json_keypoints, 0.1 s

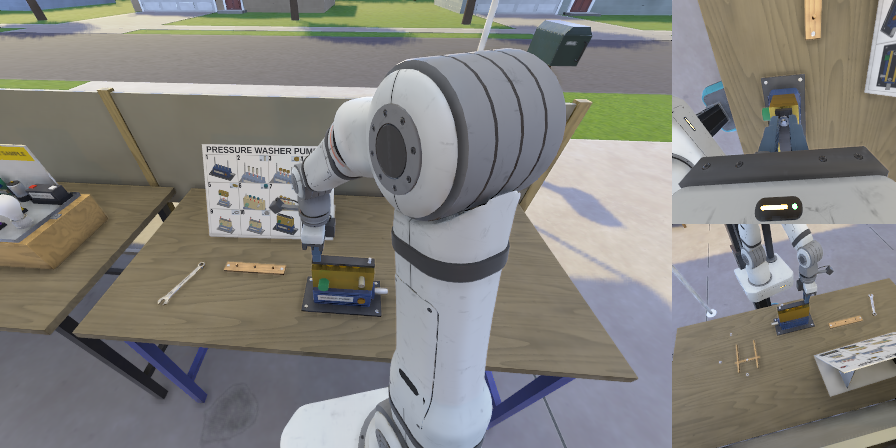R 461 99 186, 0 0 -100, 97 -26 0, 14. Base. Camera 6 135 703, 73 -13 -67, -18 -98 0
{"arm": {"points": [460.3, 98.8, 306.3, 444.2, 103.4, 186.3, 476.8, 94.7, 186.4]}, "base": [0.0, 0.0, 0.000]}

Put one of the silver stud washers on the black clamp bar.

{"arm": {"points": [460.7, 98.8, 299.8, 446.7, 102.8, 179.8, 474.5, 95.3, 179.7]}, "base": [0.1, 0.0, 0.000]}
